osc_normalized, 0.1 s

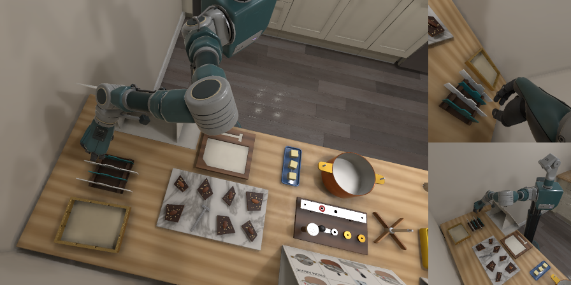R 93 -616 181, -28 -27 -92, 61 -79 5, 13, tips 15 33 124, 24 61 126, 6 61 125, -9 40 66, -21 39 60. Base. Camera 491 -525 935, -23 28 -93, 64 76 7

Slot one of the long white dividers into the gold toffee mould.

[0.007, -0.034, -0.114, -0.027, 0.005, 0.006, 0.72, 0.000, 0.000, 0.000, 0.000, 0.000, 0.000, 0.000, 0.000, 0.000, 0.000, 0.000, 0.000, 0.000, 0.000, 0.000, 0.000, 0.000, 0.000]
